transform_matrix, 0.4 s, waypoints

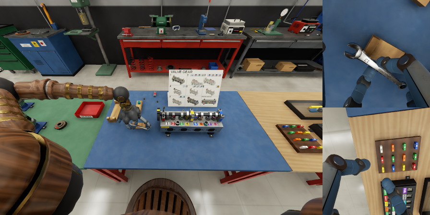R 500 -796 257, 0 0 -100, 74 -67 0, 39, tips 0 -29 179, 145 0 158, 0 29 178, -140 0 163. L 488 268 45, 0 -8 -100, 100 -8 0, 8, tips 0 14 178, 129 0 171, 1 -13 178, -116 0 177. Base. Head 10 48. Camera 112 12 696, 65 12 -75, 18 -98 0
right matrix: 0.669 0.743 -0.001 0.500 0.743 -0.669 0.000 -0.796 0.000 -0.001 -1.000 0.257; gripper: 0.039; thumb: 0.000 -0.029 0.179; index: 0.145 0.000 0.158; middle: 0.000 0.029 0.178; ring: -0.140 0.000 0.163
left matrix: 0.078 0.997 -0.003 0.488 0.994 -0.078 -0.078 0.268 -0.078 0.003 -0.997 0.045; gripper: 0.008; thumb: 0.000 0.014 0.178; index: 0.129 0.000 0.171; middle: 0.001 -0.013 0.178; ring: -0.116 0.000 0.177
base: 0.000 0.000 0.000
head: 0.176 0.841

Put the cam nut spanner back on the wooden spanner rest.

right matrix: 0.669 0.743 -0.002 0.500 0.743 -0.669 -0.001 -0.795 -0.002 -0.001 -1.000 0.257; ring: -0.146 0.000 0.157
left matrix: -0.050 0.999 0.008 0.497 0.995 0.051 -0.087 0.270 -0.087 0.004 -0.996 0.046; gripper: 0.000; thumb: 0.000 -0.005 0.166; index: 0.130 0.000 0.170; middle: 0.000 0.014 0.159; ring: -0.115 0.000 0.177
base: 0.000 0.000 0.001
